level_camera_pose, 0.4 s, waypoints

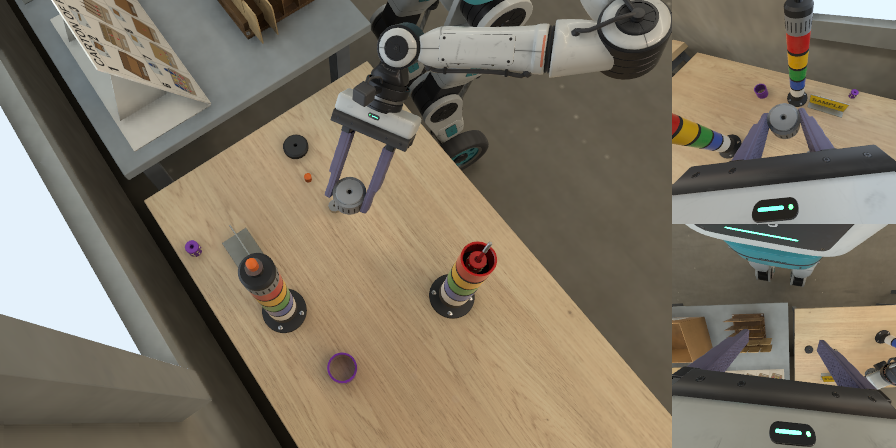R -18 650 840, 0 100 0, 41 0 -91, 128. L -16 887 353, -32 71 -63, -89 -1 45, 54. Base. Camera 1132, -4 94 33, 100 4 0
R496662460500600500541500409128 L496722338468571437411499545054 B500500500

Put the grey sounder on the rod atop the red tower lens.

L519697324478571433405500531052
